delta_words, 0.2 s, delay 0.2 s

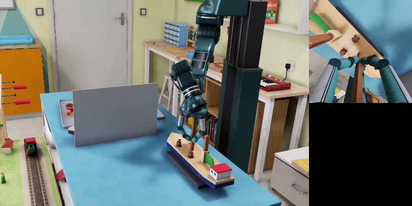R 151 513 1080, 0 100 -1, -62 1 79, 7, tips 0 -14 151, 7 4 149, -12 7 151. Base. Camera 624, 1 34 94, 100 -3 0

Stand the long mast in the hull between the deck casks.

R down 16 tipaway 1 open 6t500497500i502501500m497502501 B500500500
